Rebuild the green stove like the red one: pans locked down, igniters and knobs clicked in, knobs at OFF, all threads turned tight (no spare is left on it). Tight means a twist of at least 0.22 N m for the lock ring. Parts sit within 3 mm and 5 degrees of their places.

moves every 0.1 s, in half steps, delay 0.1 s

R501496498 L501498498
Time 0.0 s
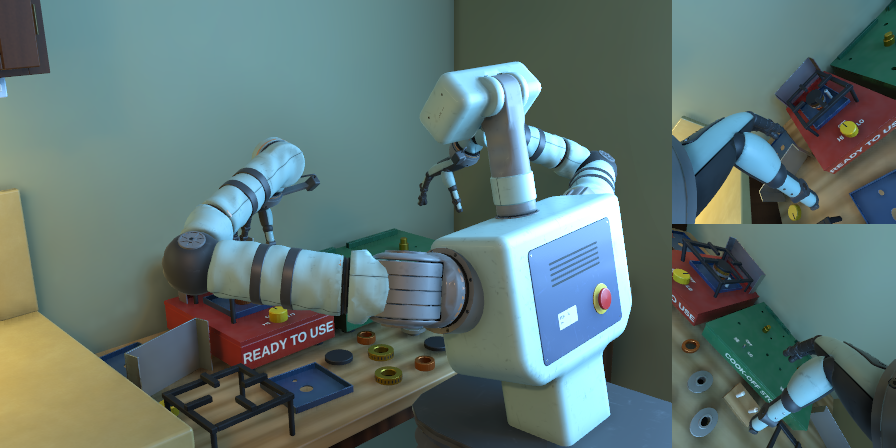C517 R551612652500600500431500572081t513490603i520589604m505590605e634598653 L457614595500600500569500428081t513510603i518411604m503410605e445592512

hold
Ri501500500
Rm501500500
Ri502500500m502500500
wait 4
R501496496i500499500 L501496496
R490492490t500506501i500491501m500494500 L496492495500494500500
R476486481t500511501i500486501m500488500 L490488493500488500500
R458488469500502500500t500512501i500486501m500488500 L481490489500480500500
R440494457500504500500t500512500i500488500m500488500 L473494486500472500500
R427502448500504500500t500511500i500489500m500488500e399492521 L467496485502466501500
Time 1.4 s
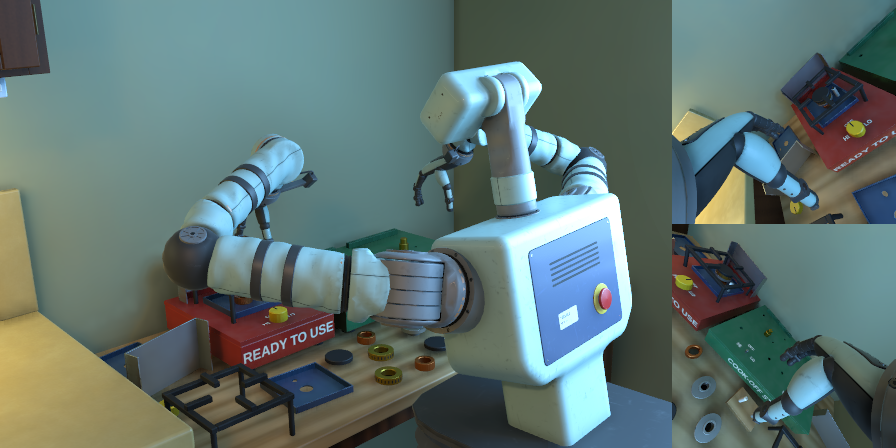C517 R546611649500600500432501573066t513499605i520576606m505580605e627595655 L455612594500600500575500434081t513510603i518411604m503410605e445590512

R420508443498504499500t500512500i500490500m500488500e386496514 L464500482502464501500
R420512440t500511500i500495500m500489500 L465504481500462500500
R420514440499502502500t500504500i500496500m500495500 L466508482500462500500
R421518442499504502500t500503500m500496500 L471510485500468500500
R421524442499504502500t500503499i500497499m500498499e397504481 L479514488500474500500
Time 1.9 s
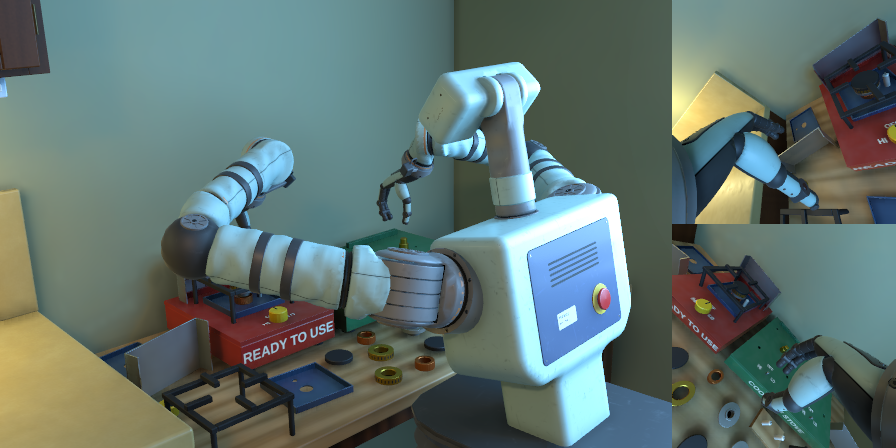C517 R524614634502600499434502575037t513514605i520564606m505564605e598591658 L445614590500600500593500464081t513510603i518411604m503410605e446585510

R422528444499504502500t501520496i499489498m500490497e400516476 L488514492499480502500
R423530445497504501500t500503500i500498500m500498500e405520469 L493512495499486502500
R425534447t500498501i500502501m500502501e411526464
R425538447499502502500e418530461
R430544447499504502500e424538458 L504496498502500501500
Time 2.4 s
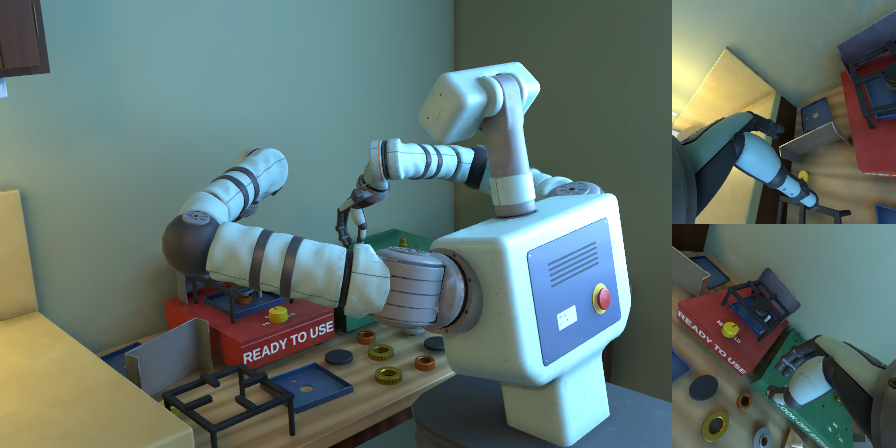C517 R501623619503600498437503578025t513522604i520559605m505559605e570593650 L441618588500600500598500480081t513510603i518411604m503410605e446584511

R430548450497504501500t500498500e429546452
R433554452497504501500e437552450
R438560456 L504498501
R442568461498504503500
R447574464
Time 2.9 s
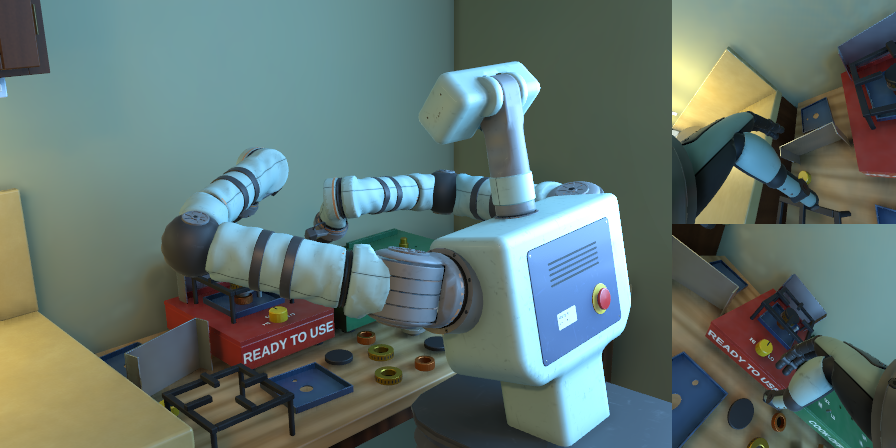C517 R482637606504600498440504580032t513517605i520561606m505562605e551603636 L441618588500600500598500480081t513510603i518411604m503410605e446584511

R456580468497502501500
R466584475497502501500
R478580483498502503500
R488570492498502503500
R497552498
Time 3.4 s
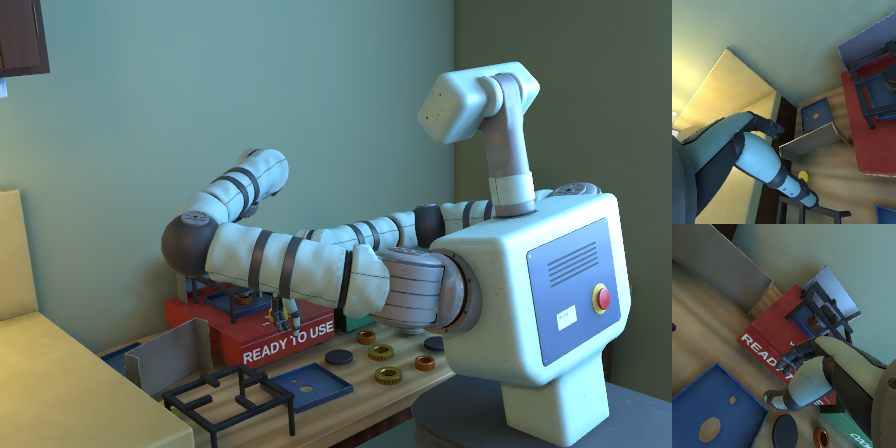C517 R470659598503600497442505582032t513517605i520561606m505562605e543617624 L441618588500600500598500480081t513510603i518411604m503410605e446584511

R500534500
R503516499
R504502501500502500500
hold
hold
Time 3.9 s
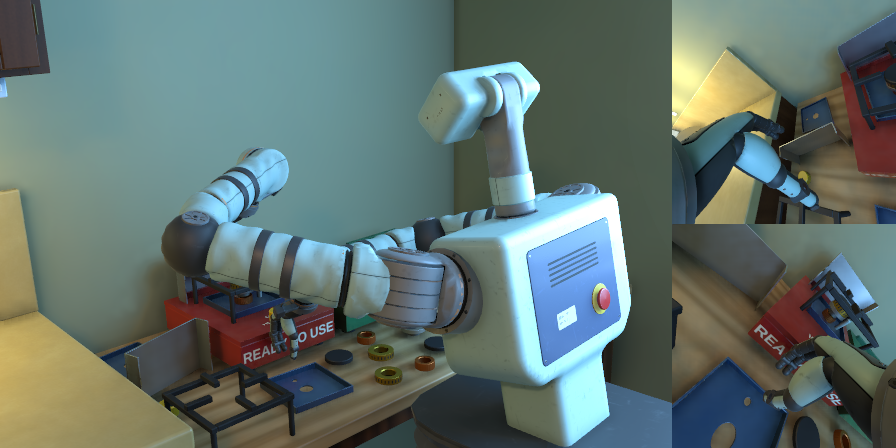C517 R469668597503600496443505582032t513517605i520561606m505562605e543622622 L441618588500600500598500480081t513510603i518411604m503410605e446584511

hold
hold
R504496501 L506494499
R506494499 L507492500
R506494499
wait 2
R503514499500498500500
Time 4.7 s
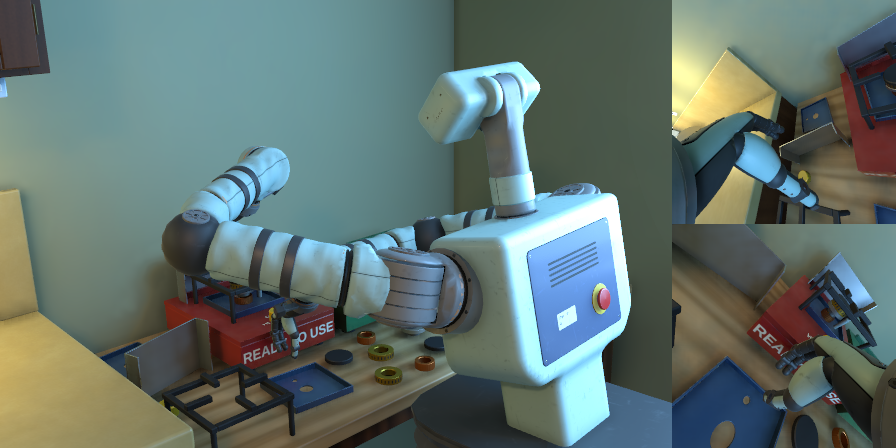C517 R469668597503600496443505582032t513517605i520561606m505562605e543622622 L442617588500600500598500480081t513510603i518411604m503410605e447584511

R504532498
R504536498
R503534499
R503526499
R504518501
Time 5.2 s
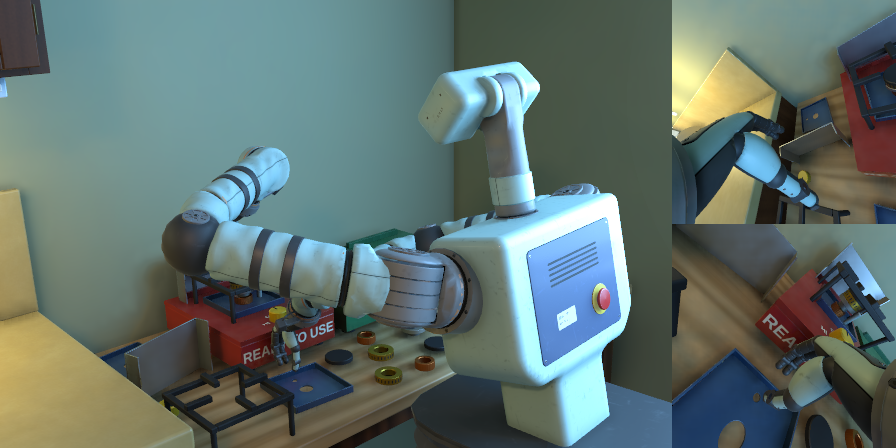C517 R469676597503600496443505582032t513517605i520561606m505562605e544626621 L442617588500600500598500480081t513510603i518411604m503410605e447584511

R503512499
R503508499
hold
R503500499
hold
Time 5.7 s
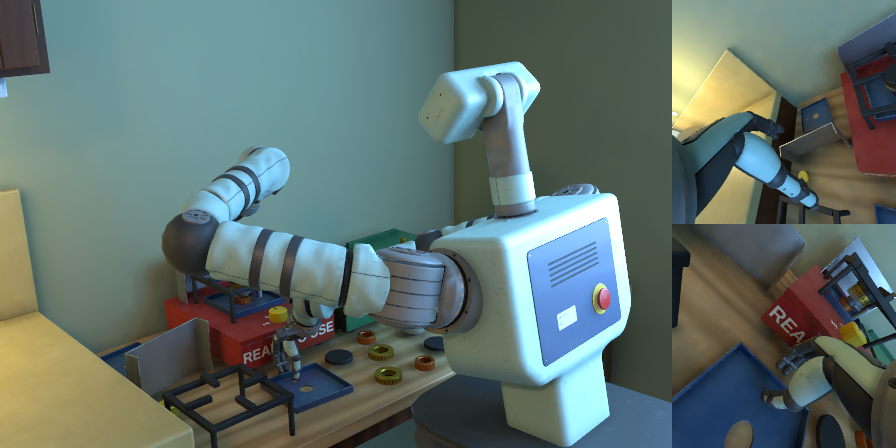C517 R469680597503600496443505582032t513517605i520561606m505562605e544628620 L442617588500600500598500480081t513510603i518411604m503410605e447584511

Ri501501499
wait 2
R504496501t500503500i500498500m500497500
R504492501t500505500i500497501m500495500
Ri500496501m500495500
Rt500504500i500496500m500495500
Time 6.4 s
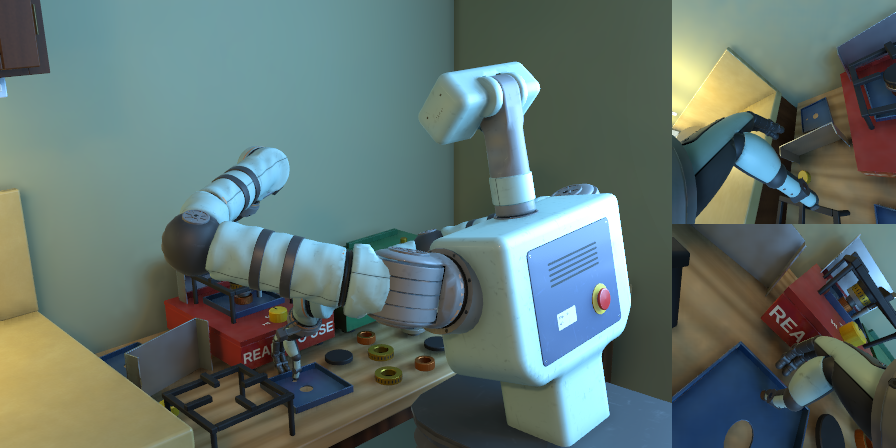C517 R469679597503600496443505582028t513519604i520560605m505560605e544628621 L441617588500600500598500480081t513510603i518411604m503410605e447584511

R504494498t500504500i500494500m500495500
Rt500504500i500494500m500495500
Rt500504500i500495500m500495500
Rt500504500i500494500m500495500
Rt500504500i500494500m500495500
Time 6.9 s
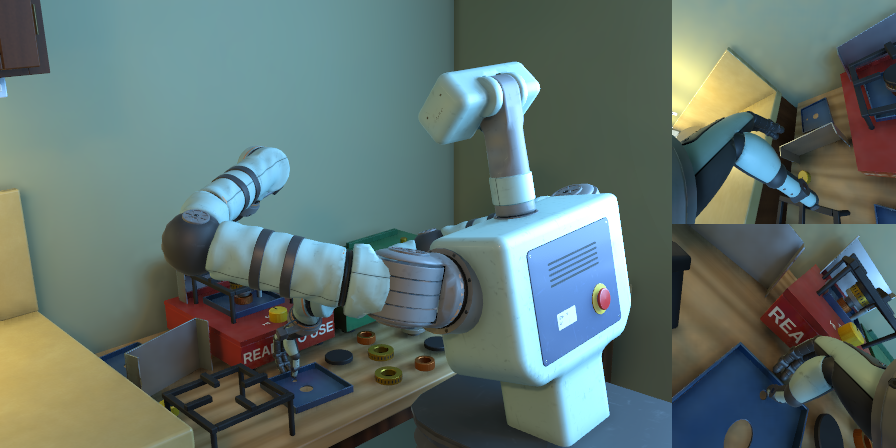C517 R469679597503600496443505582015t513525604i520553606m505552605e544628621 L442617588500600500598500480081t513510603i518411604m503410605e447584511

Rt500504500i500494500m500495500
Rt500504500i500493500m500495500
Rt500504500i499494500m500495500
Rt500505500i499495499m500495500
Rt500502500m500498500
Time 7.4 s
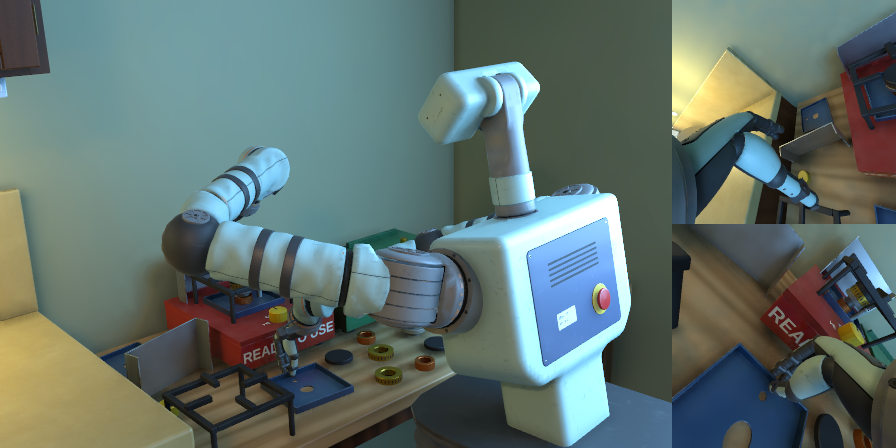C517 R469679597503600496443505582002t513531605i521545606m505545606e544628621 L442617588500600500598500480081t513510603i518411604m503410605e447584511

Rt502519492i497489496m499492495
Rt505535478i494481490m498484488
Rt508544465i492475484m498478482
Rm498479484
Ri491475485m497478484
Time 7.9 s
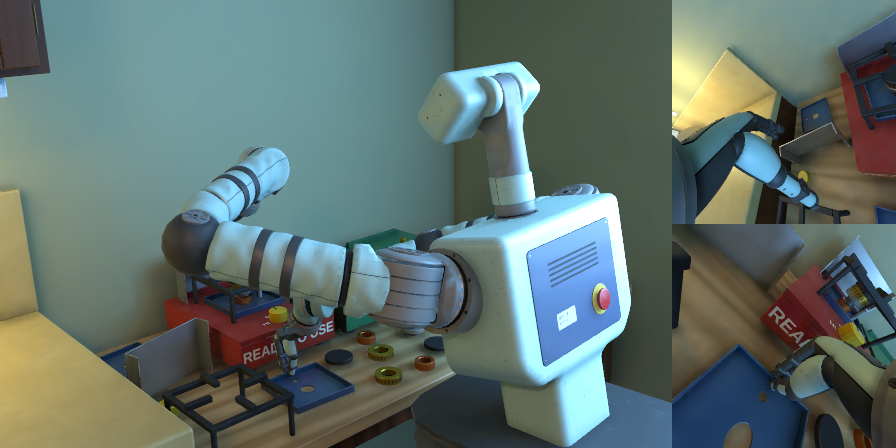C517 R469679597503600496443505582000t513533604i520542605m505542604e544628621 L442617588500600500598500480081t513510603i518411604m503410605e447584511

hold
Rt508542467
hold
R503494499
R503486499
